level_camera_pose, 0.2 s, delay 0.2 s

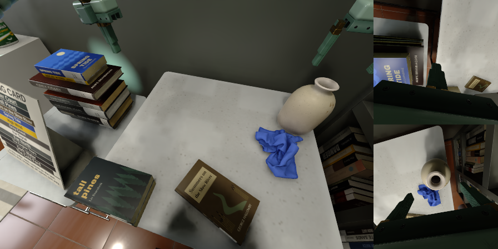R 385 200 347, 0 100 0, 96 0 -29, 110. L -219 223 476, 14 99 -6, 90 -16 -41, 0. Base. Head 9 52. Camera 1186, 0 78 62, 100 0 0
R596550337500600500596500471110 L445556369514599494590484459000 B500500500 E500500

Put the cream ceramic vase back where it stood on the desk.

R596553337501600500596499471110
